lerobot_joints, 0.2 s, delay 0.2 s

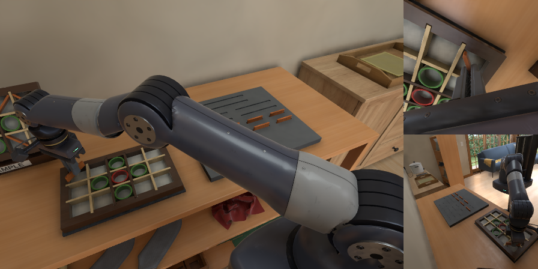R joints -43 80 19 0 80 -91, 557 467 57, 0 0 -100, 71 70 0, 5. Torso joints 524. Base. Camera 6 302 605, 67 -30 -68, -41 -91 0
{"j1.pos": -43.2, "j2.pos": 80.5, "j3.pos": 19.3, "j4.pos": -0.3, "j5.pos": 80.2, "j6.pos": -91.3, "grip.pos": 5, "t1.pos": 523.5, "forward.pos": 0.0, "left.pos": 0.0, "turn_left.pos": 0.0}

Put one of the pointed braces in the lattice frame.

{"j1.pos": -43.2, "j2.pos": 81.1, "j3.pos": 19.3, "j4.pos": -0.3, "j5.pos": 79.5, "j6.pos": -91.3, "grip.pos": 0, "t1.pos": 523.5, "forward.pos": 0.0, "left.pos": 0.0, "turn_left.pos": 0.0}
